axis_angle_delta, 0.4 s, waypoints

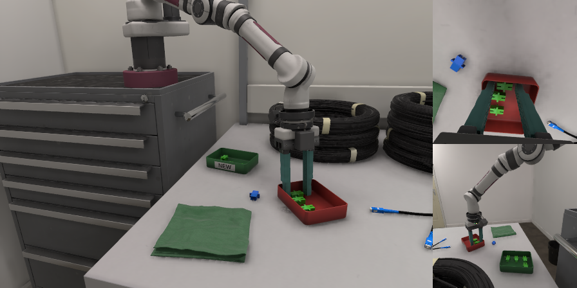R 541 133 778, 11 -2 -99, 21 98 0, 37. Camera 978 -285 1085, -84 44 -32, 47 88 -3

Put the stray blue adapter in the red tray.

position: 0.0 0.0 0.8; rotation: 0.08 0.94 0.34 0.8; gripper: 3.4
